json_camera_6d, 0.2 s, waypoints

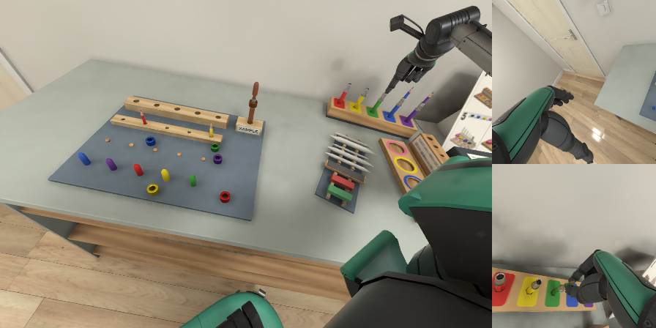R 471 -249 627, -12 60 79, 63 -58 53, 0, tips 16 38 125, 16 56 127, 7 45 63, -10 43 56, -22 41 52. L -438 -161 -45, -12 64 76, 75 56 -35, 96, tips 15 12 123, 21 -106 124, 4 -106 125, -13 -107 122, -28 -104 102. Base. Head -32 39. Camera 1205, 12 -64 -76
{"right": {"position": [0.471, -0.249, 0.627], "rotation": [-0.771, -0.557, 0.308, 0.626, -0.576, 0.525], "gripper": 0.000, "thumb": [0.016, 0.038, 0.125], "index": [0.016, 0.056, 0.127], "middle": [0.007, 0.045, 0.063], "ring": [-0.010, 0.043, 0.056], "little": [-0.022, 0.041, 0.052]}, "left": {"position": [-0.438, -0.161, -0.045], "rotation": [0.649, -0.530, 0.547, 0.752, 0.560, -0.350], "gripper": 0.096, "thumb": [0.015, 0.012, 0.123], "index": [0.021, -0.106, 0.124], "middle": [0.004, -0.106, 0.125], "ring": [-0.013, -0.107, 0.122], "little": [-0.028, -0.104, 0.102]}, "base": [0.000, 0.000, 0.000], "head": [-0.566, 0.683]}

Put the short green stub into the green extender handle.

{"right": {"position": [0.471, -0.252, 0.623], "rotation": [-0.772, -0.557, 0.308, 0.626, -0.576, 0.526], "gripper": 0.000, "thumb": [0.016, 0.036, 0.125], "index": [0.016, 0.057, 0.127], "middle": [0.007, 0.045, 0.063], "ring": [-0.011, 0.043, 0.057], "little": [-0.022, 0.041, 0.052]}, "left": {"position": [-0.437, -0.161, -0.044], "rotation": [0.649, -0.529, 0.547, 0.751, 0.560, -0.349], "gripper": 0.096, "thumb": [0.015, 0.012, 0.123], "index": [0.021, -0.106, 0.124], "middle": [0.004, -0.106, 0.125], "ring": [-0.013, -0.107, 0.122], "little": [-0.028, -0.104, 0.102]}, "base": [0.000, 0.000, 0.000], "head": [-0.566, 0.681]}
